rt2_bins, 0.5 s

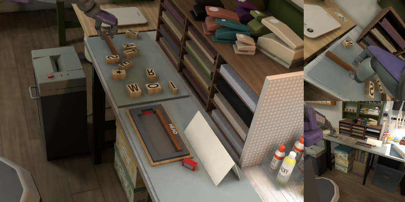R 682 94 812, 4 -1 -100, 99 -14 5, 7, tips 15 29 122, 15 66 123, 6 36 87, -9 31 78, -18 32 70. Base. Camera 75 -1214 1613, 43 66 -61, 87 -49 8

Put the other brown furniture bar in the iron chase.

0 136 127 129 128 126 128 237 128 128 128 128 128 128 128 128 128 128 128 128 128 128 128 128 128 128
